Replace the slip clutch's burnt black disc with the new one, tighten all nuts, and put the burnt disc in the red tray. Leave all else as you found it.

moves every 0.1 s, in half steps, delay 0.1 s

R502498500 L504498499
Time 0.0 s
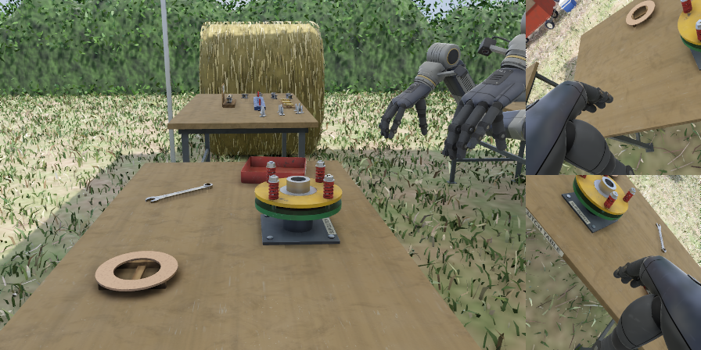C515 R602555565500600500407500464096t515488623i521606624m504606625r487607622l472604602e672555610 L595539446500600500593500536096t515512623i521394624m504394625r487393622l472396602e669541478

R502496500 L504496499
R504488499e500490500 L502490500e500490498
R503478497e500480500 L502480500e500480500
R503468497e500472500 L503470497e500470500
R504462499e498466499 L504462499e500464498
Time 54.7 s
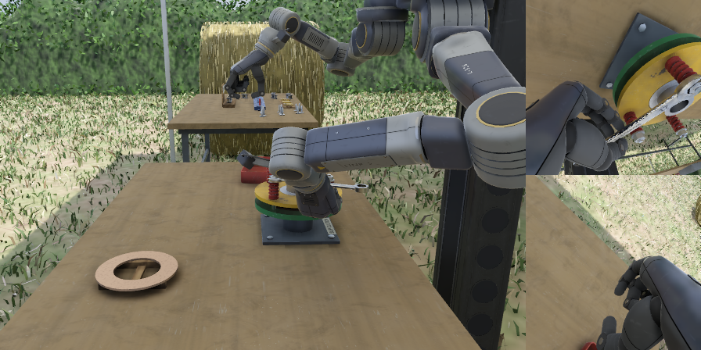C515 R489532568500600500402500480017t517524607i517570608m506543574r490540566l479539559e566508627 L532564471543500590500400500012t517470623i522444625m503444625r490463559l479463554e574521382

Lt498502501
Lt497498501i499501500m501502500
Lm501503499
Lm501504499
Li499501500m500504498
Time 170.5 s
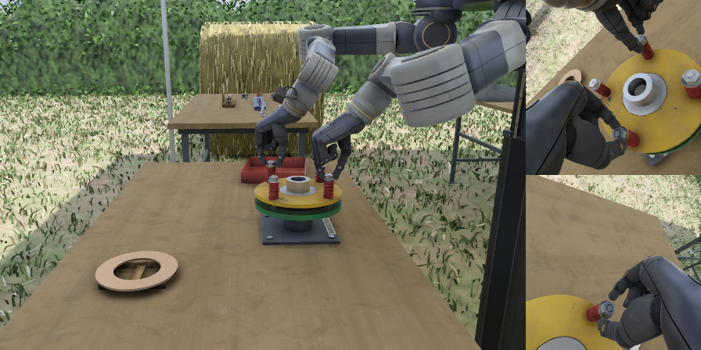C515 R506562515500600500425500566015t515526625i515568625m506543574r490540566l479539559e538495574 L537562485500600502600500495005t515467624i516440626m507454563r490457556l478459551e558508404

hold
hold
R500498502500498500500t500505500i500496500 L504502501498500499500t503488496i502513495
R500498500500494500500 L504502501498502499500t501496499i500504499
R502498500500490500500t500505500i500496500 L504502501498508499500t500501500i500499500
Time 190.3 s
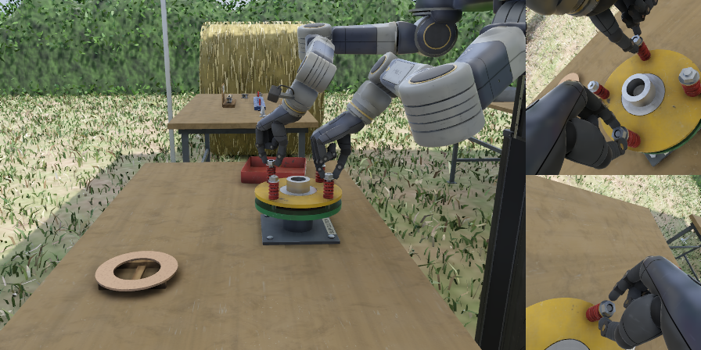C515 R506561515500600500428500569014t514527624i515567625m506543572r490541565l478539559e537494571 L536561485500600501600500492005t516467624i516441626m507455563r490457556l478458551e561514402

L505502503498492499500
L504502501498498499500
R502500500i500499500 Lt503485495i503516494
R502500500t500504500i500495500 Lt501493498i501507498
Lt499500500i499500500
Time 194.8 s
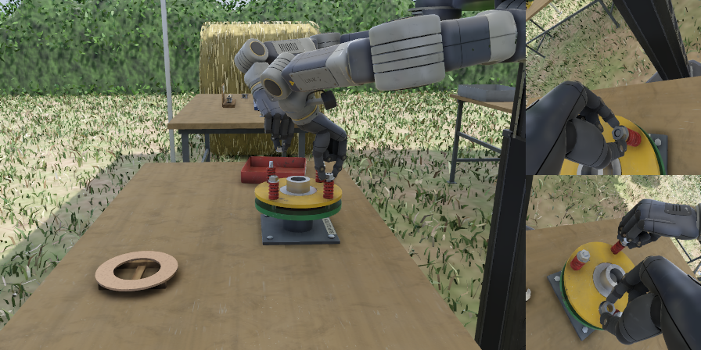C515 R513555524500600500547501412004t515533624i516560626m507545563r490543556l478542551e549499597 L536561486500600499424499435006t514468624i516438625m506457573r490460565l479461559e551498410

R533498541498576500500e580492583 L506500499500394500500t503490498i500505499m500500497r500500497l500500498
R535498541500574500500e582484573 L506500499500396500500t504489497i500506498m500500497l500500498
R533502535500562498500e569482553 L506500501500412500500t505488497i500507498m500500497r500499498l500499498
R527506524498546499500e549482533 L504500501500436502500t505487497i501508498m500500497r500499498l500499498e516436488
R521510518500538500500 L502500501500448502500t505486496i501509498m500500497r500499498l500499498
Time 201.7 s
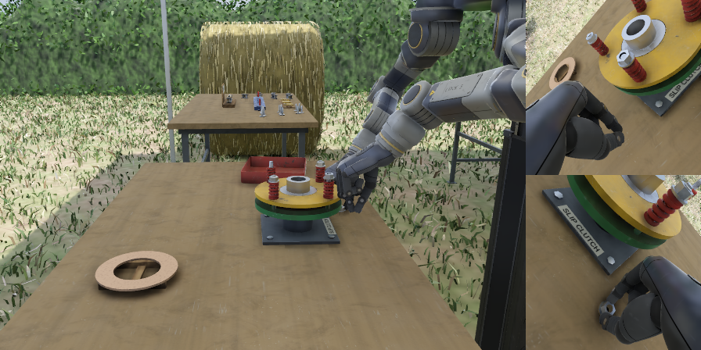C515 R552597530500600500407500463004t516533624i516560625m507545563r490543556l478542551e599534615 L547573465500600500597500475000t515458624i517447626m507456568r490459561l479460555e589508382

Lt500516500i499486500m500500506r499500503l500500503
Lt500516500i499486500r499500503
Lt500510500r500500502l500500502
Lr500500502
Lt500501500l500501501
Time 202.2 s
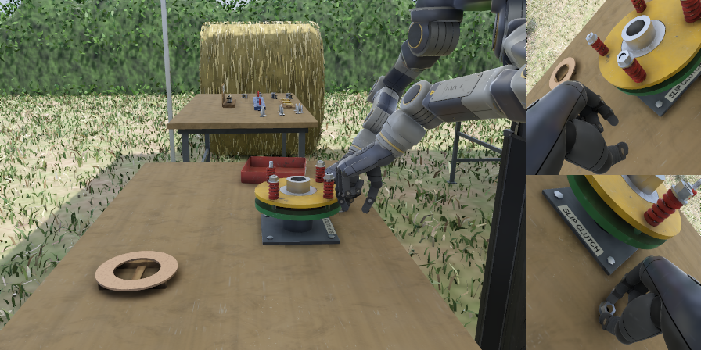C515 R552597530500600500407500463004t516533624i516560625m507545563r490543556l478542551e599534615 L548573466500600500597500475015t515474624i516432625m507456574r490459564l478460558e589508382

Lr500501501
Lt500499500
hold
L502482500
L502458500
L496438509500498500500
L489430521500492500500e448474515
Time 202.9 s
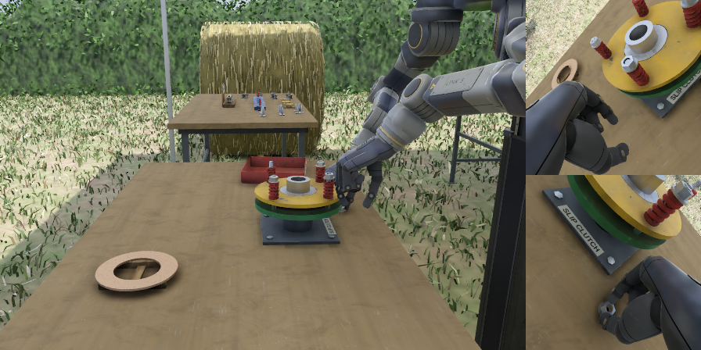C515 R552597530500600500407500463004t516533624i516560625m507545563r490543556l478542551e599534615 L547569465500600500597500475016t515474624i515431625m507456574r490460566l478461559e588505382

L477442543500484500500e408498545
L467466566500476500500e378526581
L463488575500474500500e382536597
R502502501 L464504573500474500500e403532602
L477518551498482500500
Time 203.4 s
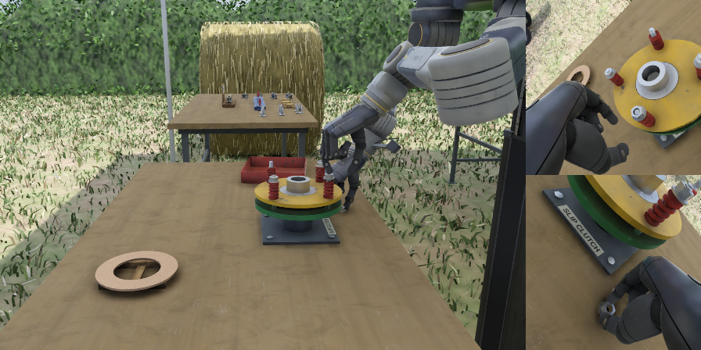C515 R552597530500600500407500463004t516533624i516560625m507545563r490543556l478542551e599534615 L540556479500600500600500491015t515474624i515431625m507456574r490460566l478461559e564507397

L493528522
L501522504500498500500
hold
R502502500500500500500
L502500500
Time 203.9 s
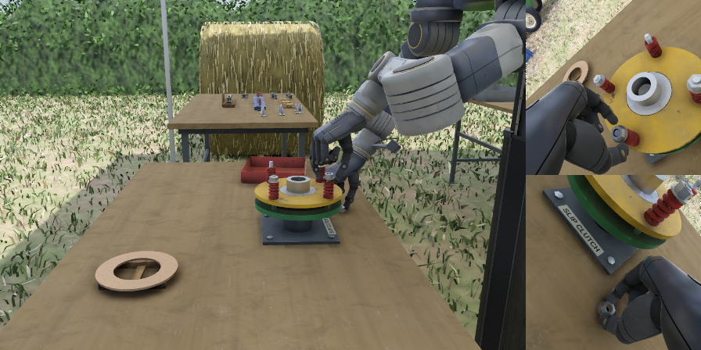C515 R552597530500600500407500463004t516533624i516560625m507545563r490543556l478542551e599534616 L537561486500600500600500500015t515474624i515431625m507456574r490460566l478461559e556512407

hold
hold
hold
L502498500500506502500
L502498500500512502500
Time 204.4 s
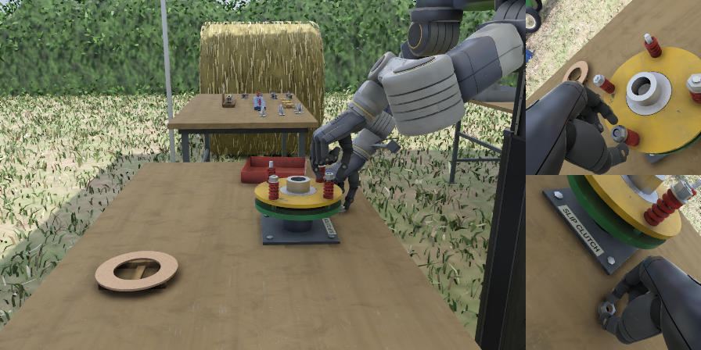C515 R552597530500600500407500463004t516533624i516560625m507545563r490543556l478542551e599534616 L537561486500600500600500499015t515474624i515431625m507456574r490460566l478461559e557512407

L500500500500538500500
L500500500500574498500e548448429
L501500498500592500500e557424422
L505500497502596500500
L504498499502584500500
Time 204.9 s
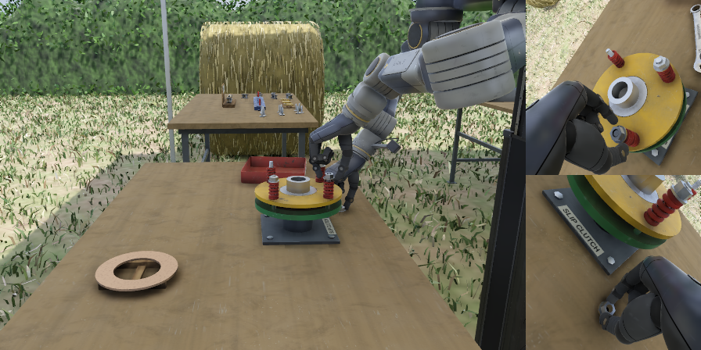C515 R552597530500600500407500463004t516533624i516560625m507545563r490543556l478542551e599534616 L537562485500600499583499444015t515474624i515431625m507456574r490460566l478461559e565501395

L500496500502566501500e507416496
L500498500502554500500
L500498500502550500500
L498498500500550502500e497496503
L500498500500552500500
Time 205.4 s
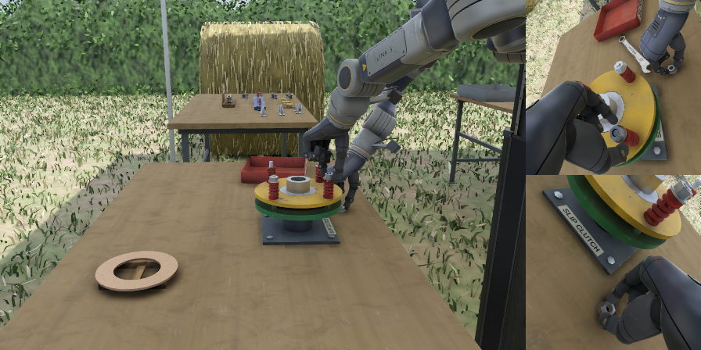C515 R552597530500600500407500463004t516533624i516560625m507545563r490543556l478542551e599534616 L537562485500600499538500408015t515474624i515431625m507456574r490460566l478461559e568481392

L502498500500554500500
L502498501502558500500
L502500501500574500500
Rt502517494i502485495 L502500501500592500500e457550541
L502500501500598500500
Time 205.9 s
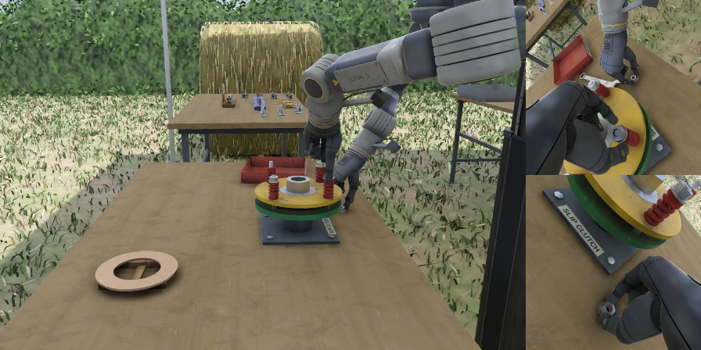C515 R552597530500600500407500463004t516533624i516560625m507545563r490543556l478542551e599534616 L537561485500600500478500402015t515474624i515431625m507456574r490460566l478461559e565494393

L502500501500598500500e438514569
L502500500500598500500
L502498500499598502500e442494582
L504500499499598502500
L502500500498590500500e459486576
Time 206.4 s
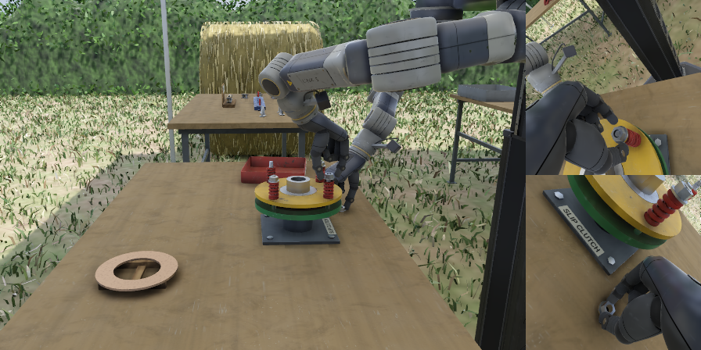C515 R552597530500600500407500463004t516533624i516560625m507545563r490543556l478542551e599534616 L537561486499600500408500460015t515474624i515431625m507456574r490460566l478461559e550499412

L502500500500552498500
L502498500500516500500
hold
hold
hold
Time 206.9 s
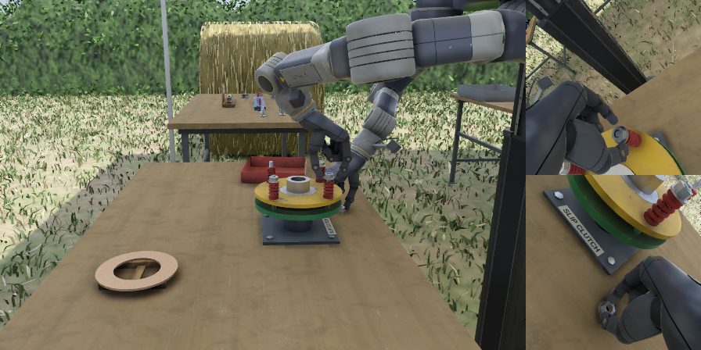C515 R552597530500600500407500463004t516533624i516560625m507545563r490543556l478542551e599534616 L537561486500600500400500492015t515474624i515431625m507456574r490460566l478461559e545497422

Lt500501500i499499500
L500500500500502500500t500496500i499503500
L500500500500504500500i500503500
L502500500500498500500i500504500
Rt500516494 L504500499500482500500t500497500i500504500
L502500500500446500500t500497500i500504500e522506456
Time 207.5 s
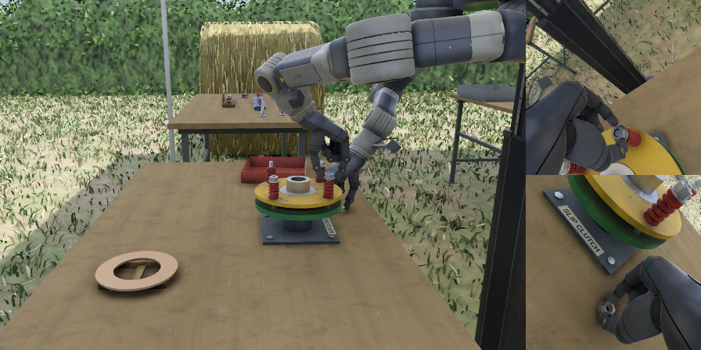C515 R552597530500600500407500463004t516533624i516560625m507545563r490543556l478542551e599534616 L537561486500600500400500490010t515470624i515434626m507456574r490460566l478461559e545497422

L501500498500412500500t500502500i500504500
L503500497500396500500i501504500e553504413
L503500497500392500500t501496499i500503499
L501498498500392502500t501492499i501506498m500500498r500500498l501500499e565492420
L500498500500396502500m500500497r500500497l501500498
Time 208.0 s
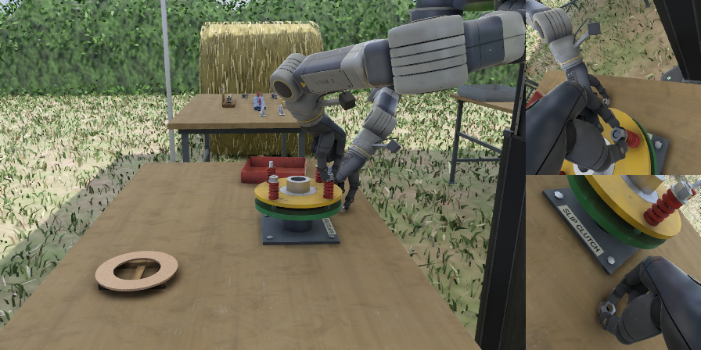C515 R552597530500600500407500463004t516533624i515560626m507545563r490543556l478542551e599534616 L537561486500600499443499418007t515470624i515438625m507456574r490460566l478461559e556498404

L500500500502406500500i501506498m500500497l501500497e551468448
L500502500502416500500t502494498i501507498m500500497r500499498e533444467
L502502500500424500500t502492498i501507498m500500497r500499498l500499498e516418488
L502502500500438502500t502491498i501508498m500500497r500499498
L502502500500450500500t502490497i501509497m500500497r500499497l500499498
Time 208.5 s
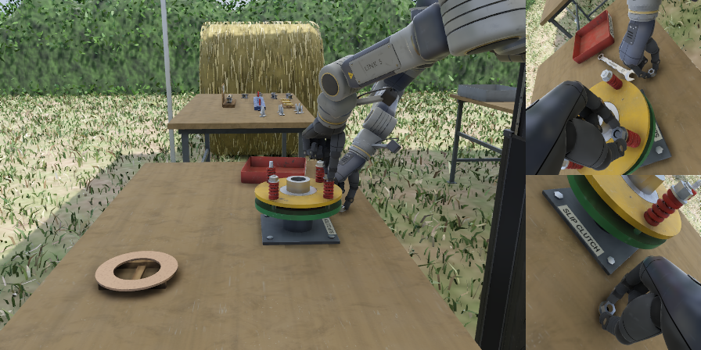C515 R552597530500600500407500463004t516533624i515560626m507545562r490543556l478542551e599533616 L537561486500600500521500402005t514468624i516440625m507456569r490459562l479460556e567485392

L504502499500454500500t502489497i501510497e496468509
L504502499500454500500t503487496i502511496m500500498r500499498l500499498e504524493
L504504499500446498500e512594481
L504504499498430499500t505485495i502511496m500499498r500499498l500499498e507622486
L501502498498426500500
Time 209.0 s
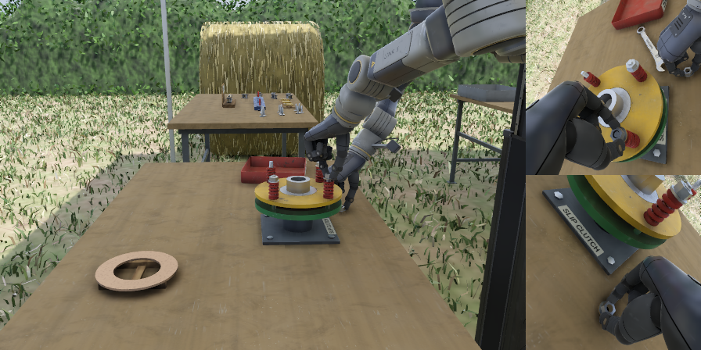C515 R552597530500600500407500463004t516533624i516560626m507545562r490543556l478542551e599534616 L537561486500600500564500424003t512467624i516442624m507456566r490458559l478459553e568485391

L500502500500452502500i502513496m500500498r500499498
hold
L502502500498496499500
Lt505484495m500499499l500500499
Rt499516494
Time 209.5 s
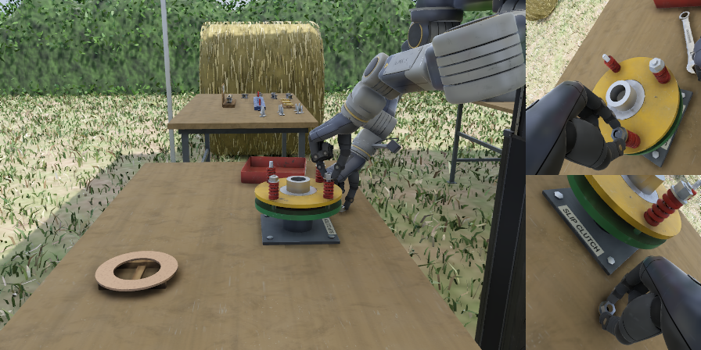C515 R552597530500600500407500463004t516533624i516560626m507545562r490543556l478542551e599534616 L537561486500600501584501445004t513467624i517441625m507456564r490457557l478458552e567499393

hold
L502498500
L502492500t506484495r499500499
L504476499
L506460492
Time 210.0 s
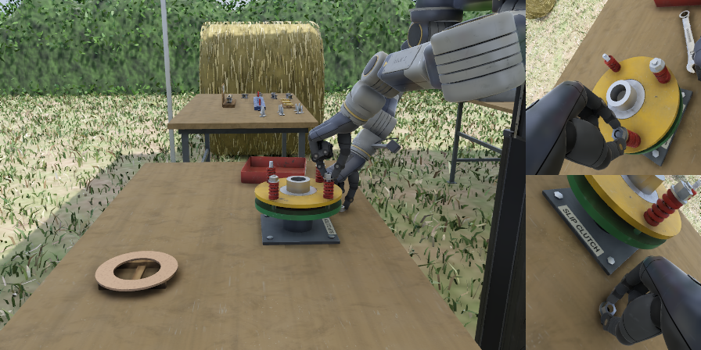C515 R552597530500600500407500463004t514533623i516560625m507545562r490543556l478542551e599534616 L537560486500600500584500445004t515466624i517440625m507455563r490457556l478458551e567499393

L515470459498492500500t500492497i501510496
L523488426500484500500t499493498i501509497e576482449
Rt503516495 L534508409500480500500t498506503i499495503m499502511r501503510l501503509e601490442
L538526410500478500500t499503503i499497503e613506448
L534560444500482500500t499501502i499500502
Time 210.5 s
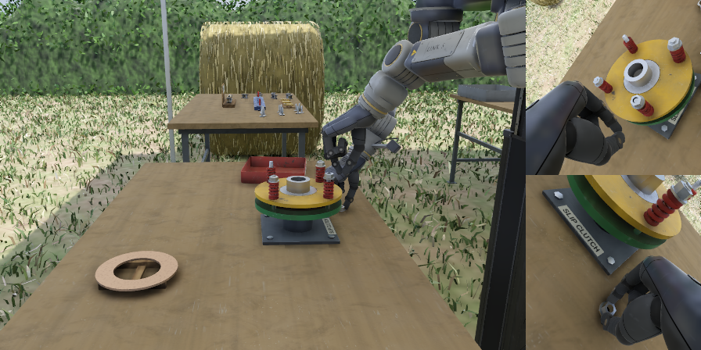C515 R552597530500600500407500463004t515533623i516560626m507545562r490543556l478542551e599534616 L542556470500600500590500456000t516461623i517445625m506457569r490459561l478461556e582494383

L531592482500486500500t499497501i500505500
L519574504t500495500m500500501
L507528504t500493498i501509497m501500500l500500499
Lt501486495i502515495m500500497r500500497l501500498
Lt500494498i501507498l501499497
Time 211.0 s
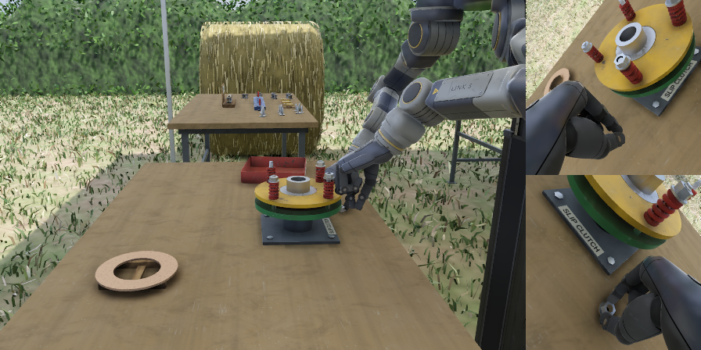C515 R552597530500600500407500463004t515533624i516560626m507545562r490543556l478542551e599534616 L547571465500600500593500464000t515459625i517448626m506457574r490460566l479461559e595508380

R502500500 Lt501495498i501505498m500500497r500500497
Lt501496498m500500497r500500497l500500498
Lt501496499i501503499r500499498l500499498
L502500501t500496499i500499500m500500501r499499500l500499500
Lr499500502l500500502
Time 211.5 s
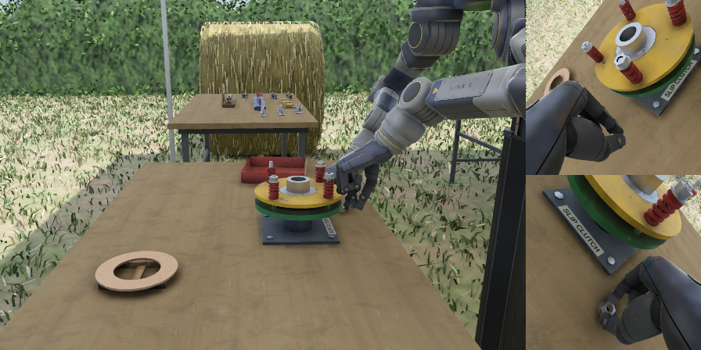C515 R552597530500600500407500463004t515533624i516560626m507545562r490543556l478542551e599534616 L547571465500600500593500464000t515462625i517451625m506457569r490459561l479460555e595508380

Lt500496499i500498500m500500503r500500503l500501503
Lm500500503r500500503
Lr500500502l500500502
Lt500498499i500497501
Lt500504500i499491502m500500501
Lt500511500i498483502r500500501
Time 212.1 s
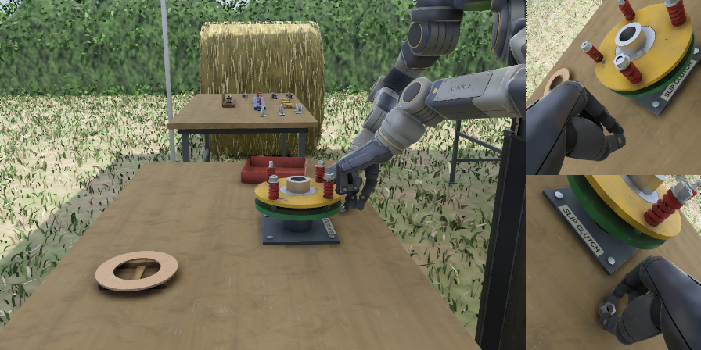C515 R552597530500600500407500463004t515533624i516560626m507545562r490543556l478542551e599534616 L548571465500600500593500464000t515461625i517449625m506457573r490459565l478461559e595508380

Lt500513500i497481501m500500501
hold
hold
Li500500498
hold
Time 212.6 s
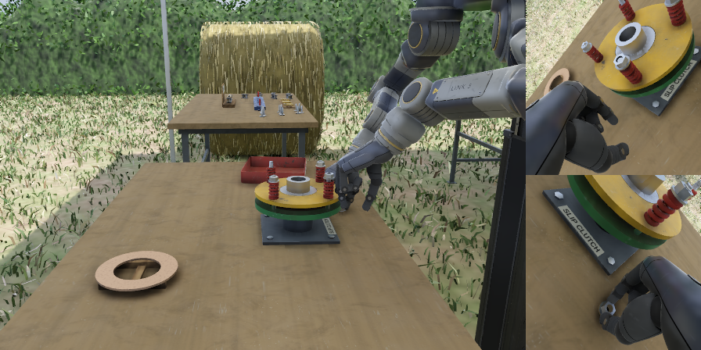C515 R552597530500600500407500463004t515533624i516560626m507545562r490543556l478542551e599534616 L548571465500600500593500464016t515474625i515430627m506457574r490459566l478460559e595508380

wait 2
Lt500499500
hold
L502486500
Rt500516494i503484494 L500460502
L497440511500494500500
L485430530500484500500e427492522
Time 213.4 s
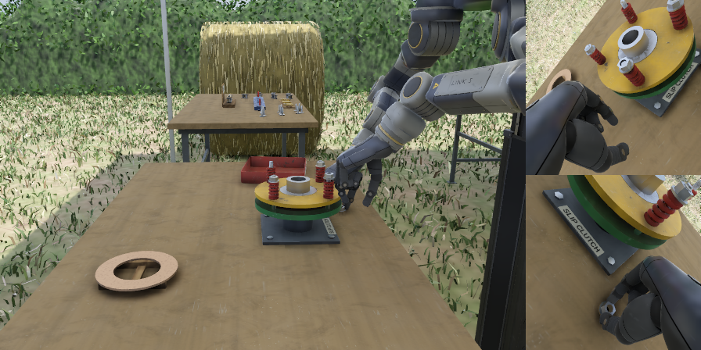C515 R552597530500600500407500463004t515533624i516560626m507545562r490543556l478542551e599534616 L547567465500600500593500464014t515474625i515432626m506457574r490459566l478460559e594506380

L473438552500474500500e386524555
R500500502 L464460571500464500500
L461484577500460500500
L470510565498468500500
L481528542498478500500
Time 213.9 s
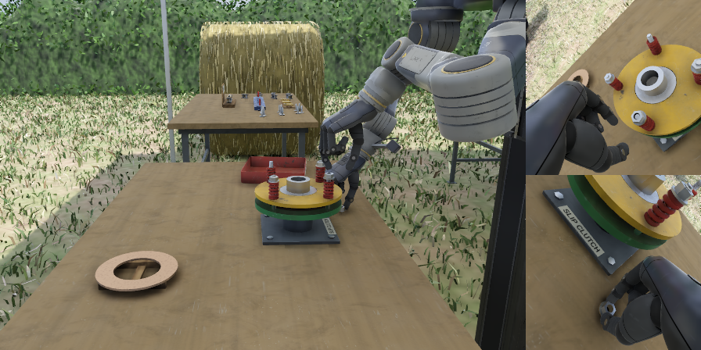C515 R552597530500600500407500463004t514533623i516560625m507545562r490543556l478542551e599534616 L539554480500600501599500490014t515474625i515432626m506457574r490459566l478460559e565512398

L494534518
L501530504
Rt502516495 L501516498
hold
hold
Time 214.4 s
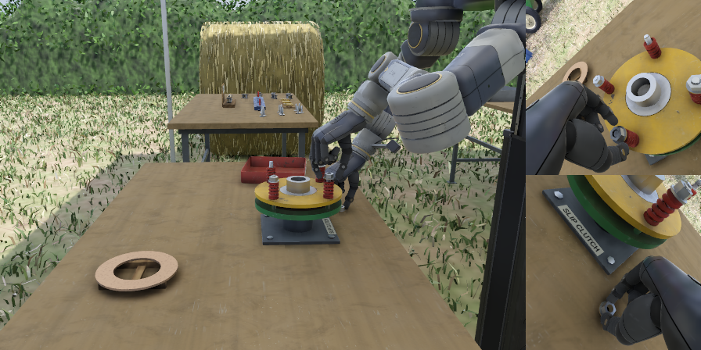C515 R552597530500600500407500463004t514533623i516560626m507545562r490543556l478542551e599534616 L537561486500600500600500500014t515474625i515432626m506457574r490459566l478460559e559517407

hold
hold
hold
L502498500500506500500e502492491
L502498500500518500500e508482482
L502500500500552500500
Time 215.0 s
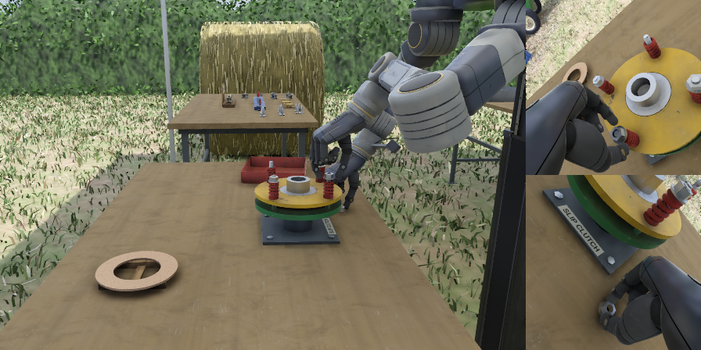C515 R552597530500600500407500463004t515533624i516560625m507545562r490543556l478542551e599534616 L537561486500600500600500498014t515474625i515432626m506457574r490459566l478460559e559517407

L502500500500586500500e554438419
Rt503517494i502485494 L503500497500596500500
L503498497502592500500
L502498500502580500500e514402474
Re500502500 L500498500502566501500e495400497
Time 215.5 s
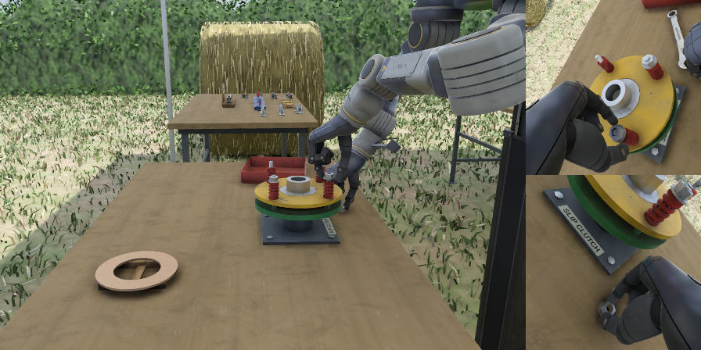C515 R552597530500600500407500463004t516533624i516560625m507545562r490543556l478542551e599533616 L537562485501600499574499432014t515474625i515432626m506457574r490459566l478460559e570500391

L498498500502558501500
L498496500502556500500
L500498500500558500500e498534499
L502498501500562500500e501584498
L504498501502564500500e499596506
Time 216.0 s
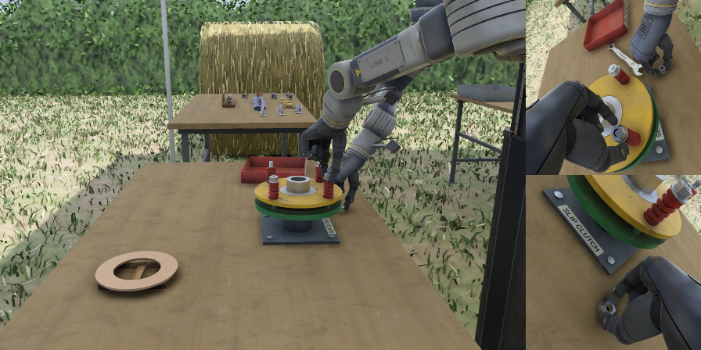C515 R552597531500600500407500463004t516534623i516560625m507545562r490543556l478542551e599534616 L536562485500600499525499403014t515474625i515432626m506457574r490459566l478460559e568488391

L502498500502576500500
L502500500500592500500
L502500501499602502500e437514563
Rt501516495 L502500501500604502500
L502500501500604500500e433490580
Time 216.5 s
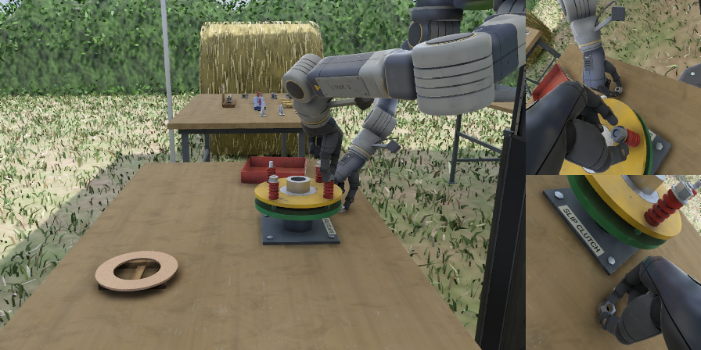C515 R552597530500600500407500463004t516534623i516560625m507545562r490543556l478542551e599534615 L537561485500600500449500414014t515474625i515432626m506457574r490459566l478460559e560504400

L502500500498602500500
L502498500498572500500
L502498500500530500500
hold
hold
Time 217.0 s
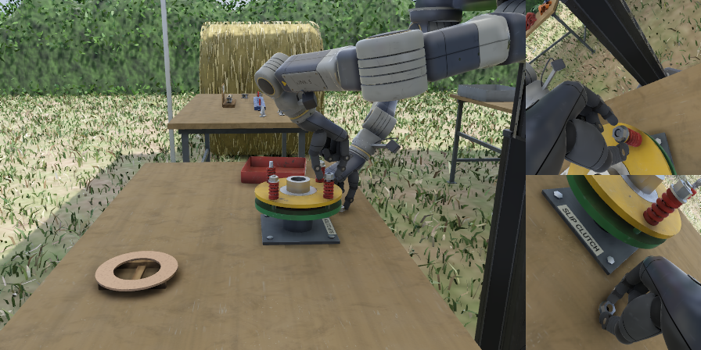C515 R552597531500600500407500463004t516534624i516560625m507545562r490543556l478542551e599534616 L537561486500600500405501470014t515474625i515432626m506457574r490459566l478460559e548502417

hold
hold
Rt500516495 Lt500494500i500505500
L504500499500496500500e500492498
L504500499500492500500t500494500i500505500e502494493
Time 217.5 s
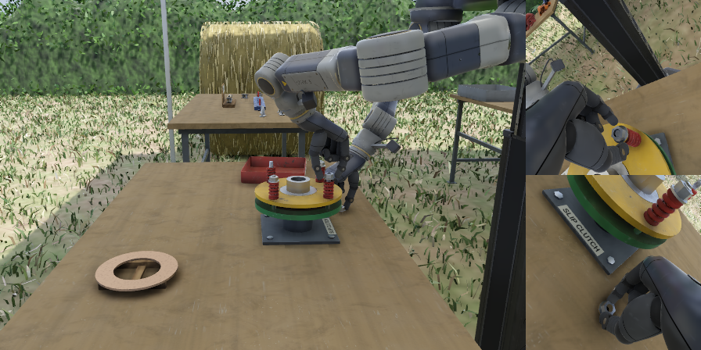C515 R552597531500600500407500463004t516534624i516560625m507545562r490543556l478542551e599534616 L537561486500600500405500469013t515472625i515433626m506457574r490459566l478460559e548502417

L504500499500482500500t500500499i500505500
L504500499500446502500i501505500
L502500500500412502500t501491498i501505498m500500499e550512428
L501500498500398500500t501488498i501506498m500500497r500500498l501500498
L501500498500396500500r500500497e566498424
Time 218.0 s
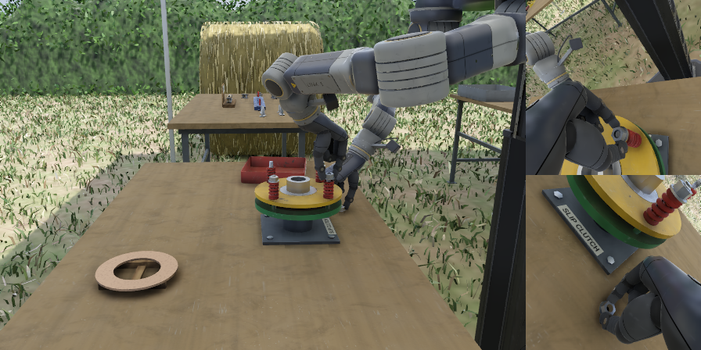C515 R552597531500600500407500463004t516534624i516560625m507545562r490543556l478542551e599534616 L537561486499600500424500435007t514470624i516439626m506457574r490459566l478460559e554503407

L502500500502396500500t503491498i501506498m500500497r500500497l500500497
L502500500502398500500i501507498m500500497r500500497e555466446
L502502500500412500500t503492498e533442465
L504502499500428500500
L504502501500436500500
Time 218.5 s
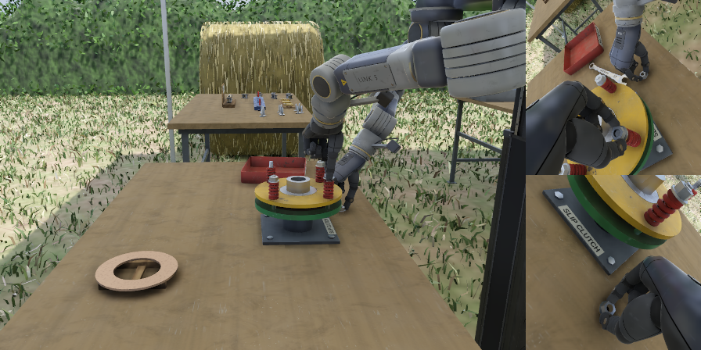C515 R552597530500600500407500463004t516534624i516560625m507545562r490543556l478542551e599534616 L536561486500600500509500400005t514468624i516438625m506456569r490460562l478460556e569496391

L506502501500436500500e511508493
L506502501500434500500e521580493
L504502501500432500500t505492498r500499500e524628506
L502502501500422498500e509626529
L502502501500408498500
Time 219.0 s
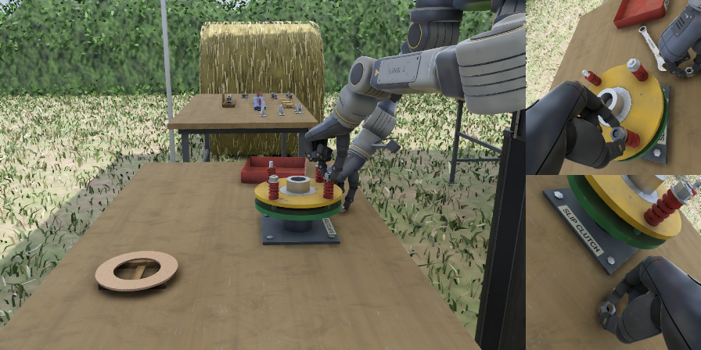C515 R552597530500600500407500463004t515533624i516560625m507545562r490543556l478542551e599534616 L537561486500600501565501424005t512467624i516438625m506456569r490459561l478460556e574506389

L502500501498424500500
L502500501498462500500
hold
hold
L502498501t505490497i501509497m500500498r500500499l501499499
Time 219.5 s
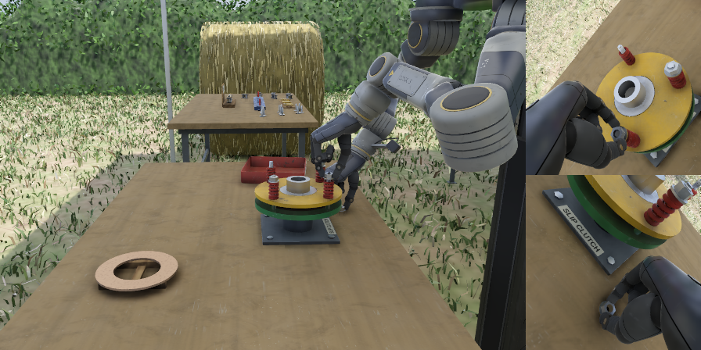C515 R552597530500600500407500463004t515533624i516560625m507545562r490543556l478542551e599534615 L537561486500600501594501466005t514468624i516439625m506456569r490459561l478460556e571521398

L502492501t504488497i501510497r500500498l501499498
L502474501t504487496i501511496m500500498r500499498
L504460493t503486496i502512496m500499498r500499498l500500498
L515470461t499491497e529480466
Rt500517494i503485495 L525490426498498500500t499495498i501505498m500500498r500500498l500499499e576482438
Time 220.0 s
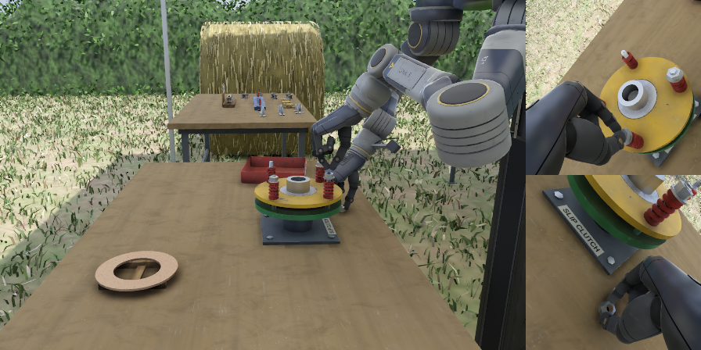C515 R552597531500600500407500463004t515533624i516560625m507545562r490543556l478542551e599534616 L537556485500600501594500465000t518458622i517447623m506456566r490458559l479459554e569519398

L533508408500496500500t498505503i499495503m500501508r500502507l500501506e616486426
L537526409t498503503i499496503e639490437
L536562444500498500500t498501502i499499502e614512468
L531594484t499495500i500504500
L524594506i501506500
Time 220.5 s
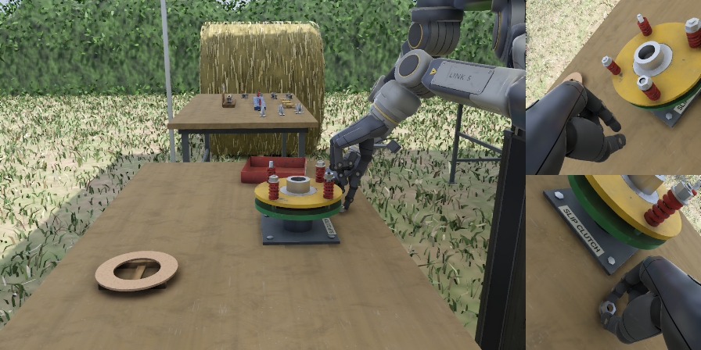C515 R552597530500600500407500463004t514534624i517561626m507545562r490543556l478542551e599534616 L545562465499600501595501468000t515461625i516443626m506457573r490460565l478461559e598517382

L513550509
L505512503t501491497i502509497m500500499r500500499l501500499
Lt501490496i501510496m500500497r500500497l501500497
Rt503516494 Lt501494498i501505498
Li501505498m500500497r500500497l500500498
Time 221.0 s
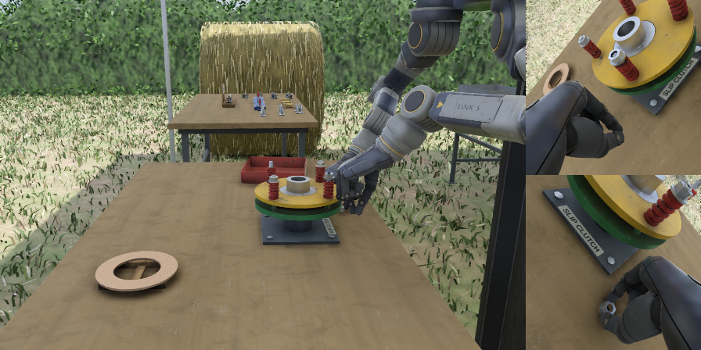C515 R552597530500600500407500463004t514534624i517561626m507545562r490543556l478542551e599534616 L548574466500600501595501468000t515457624i517447626m506456572r490460564l479461558e604523384

Lt501497499i501503499
Lt500505500i499496500m500500501r500500501l500500501
Lt500514500i498488500m500500504r500499503l500500502
Lt500516500i498486500m500500504r500499503l500500503
Lr500500502
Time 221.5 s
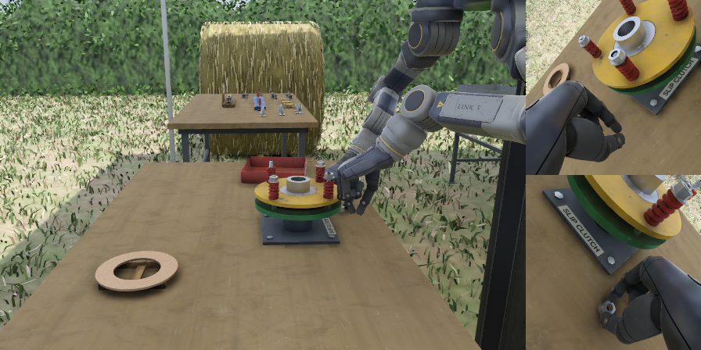C515 R552597530500600500407500463004t515534623i517561626m507545562r490543556l478542551e599534616 L548574466500600501595500468000t515463624i516442626m507457572r490460563l479461557e604523384

Lt500505500r500500502
hold
hold
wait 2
L502486501
L502462501
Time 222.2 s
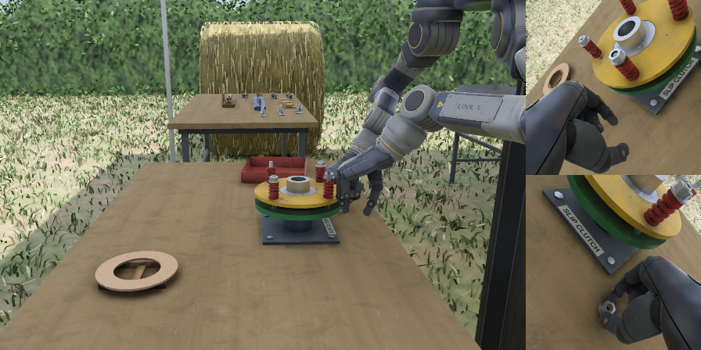C515 R552597530500600500407500463004t515534623i517561626m507545562r490543556l478542551e599534616 L548574466500600500595500468015t515474624i515432626m507456574r490459566l479461559e604523384

Rt503515495 L499440504500498500500
L493426514500494500500
L481434533500484500500
L469456557498474500500
L460478572498468500500
